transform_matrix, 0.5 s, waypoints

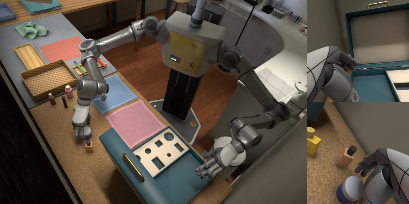R 707 -258 61, 0 1 -100, 97 23 0, 70, tips 12 9 134, 25 95 135, 6 95 135, -11 43 72. L 616 324 151, 27 -54 -80, -94 5 -34, 104, tips 9 10 133, 25 -112 135, 6 -113 135, -11 -113 131. Base. Camera 1119 235 1016, -61 -23 -76, -46 88 11
right matrix: -0.229 0.973 0.001 0.707 0.973 0.229 0.006 -0.258 0.006 0.002 -1.000 0.061; gripper: 0.070; thumb: 0.012 0.009 0.134; index: 0.025 0.095 0.135; middle: 0.006 0.095 0.135; ring: -0.011 0.043 0.072
left matrix: -0.222 -0.938 0.266 0.616 -0.841 0.046 -0.539 0.324 0.494 -0.344 -0.799 0.151; gripper: 0.104; thumb: 0.009 0.010 0.133; index: 0.025 -0.112 0.135; middle: 0.006 -0.113 0.135; ring: -0.011 -0.113 0.131
base: 0.000 0.000 0.000

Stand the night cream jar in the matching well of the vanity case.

right matrix: -0.229 0.974 0.003 0.707 0.973 0.229 0.005 -0.258 0.005 0.004 -1.000 0.054; gripper: 0.065; thumb: 0.012 0.010 0.134; index: 0.025 0.092 0.135; middle: 0.006 0.091 0.135
left matrix: -0.222 -0.938 0.266 0.615 -0.840 0.046 -0.540 0.324 0.494 -0.344 -0.798 0.151
